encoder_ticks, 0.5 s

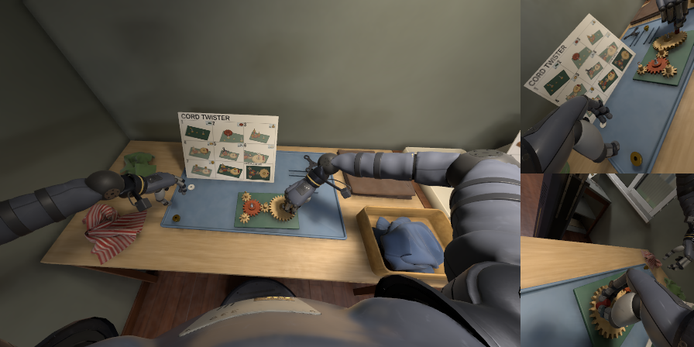R joints 73 51 -108 95 124 -51 -97, 407 -174 70, 1 9 -100, -47 88 7, 6, tips 15 35 124, 24 54 126, 6 58 125, -10 40 63, -21 39 56. L joints 68 72 -92 115 67 -35 9, 470 258 145, 0 0 -100, -77 64 0, 42, tips 15 -18 124, 24 -75 126, 6 -75 125, -10 -40 66, -21 -39 60. Torso joints 787. Camera 124 -9 691, 60 -7 -79, -12 -99 0
2878,2628,816,3133,3456,1465,939,6,15,35,124,24,54,126,6,58,125,-10,40,63,-21,39,56,2819,2869,998,3357,2815,1649,2155,42,15,-18,124,24,-75,126,6,-75,125,-10,-40,66,-21,-39,60,787

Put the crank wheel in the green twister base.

2903,2612,801,3140,3429,1452,984,0,16,45,121,23,49,124,6,52,122,-10,41,57,-21,40,52,2819,2869,998,3357,2815,1649,2155,42,15,-18,124,24,-76,126,6,-75,125,-10,-40,66,-21,-39,60,787
